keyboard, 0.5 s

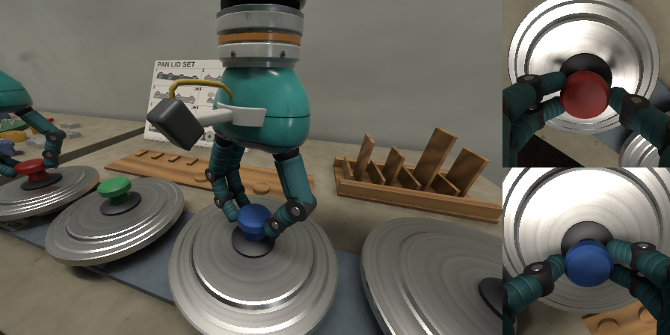R 4 146 153, -1 100 -2, -76 1 65, 32, tips 0 -24 145, 12 23 146, -12 25 147. L -386 147 281, 0 100 1, 92 -1 39, 32, tips 0 25 145, 12 -24 146, -12 -24 147. Base. Head 19 29. Camera 234, 0 48 87, 100 0 0

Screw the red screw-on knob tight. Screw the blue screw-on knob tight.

R> a1 f1 e57 l1 x15 thumb 0 1 -1 L> s1 e58 x14
